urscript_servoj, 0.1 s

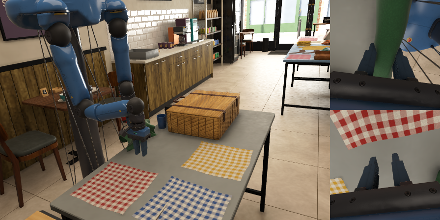R joints 0 7 98 0 -105 -90, 479 -217 881, 0 0 -100, -100 1 0, 29. L joints -50 -4 114 -4 -107 138, 305 -29 895, 8 0 -100, -100 0 -8, 34. Torso joints 748. Base. Camera 1115 -1030 1451, -49 80 -34, 87 49 -7
servoj([0.0010, 0.1279, 1.7102, -0.0026, -1.8399, -1.5634]) # right
rq_move(177) # right
servoj([-0.8676, -0.0743, 1.9828, -0.0640, -1.8608, 2.4171]) # left
rq_move(162) # left
set_torso([0.748])
set_base([0.000, 0.000, 0.0000])

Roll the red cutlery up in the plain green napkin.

servoj([-0.8418, -0.0569, 1.9385, -0.0601, -1.8328, 2.3936]) # left
rq_move(183) # left
set_base([0.000, 0.000, -0.0002])
